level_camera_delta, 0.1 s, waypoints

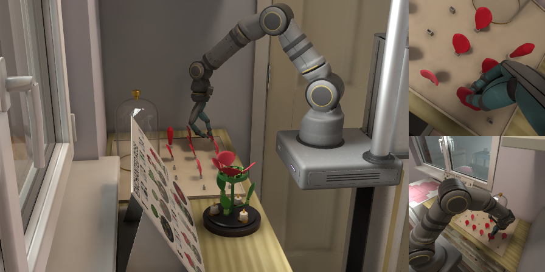R 20 645 1640, 59 79 -13, -81 58 -10, 0, tips 13 34 104, 18 45 105, 3 44 105. Base. Camera 711, 0 37 93, 100 -1 0

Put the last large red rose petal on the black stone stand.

R499486500500500500500t502514495i499493497m500496498 B501500500
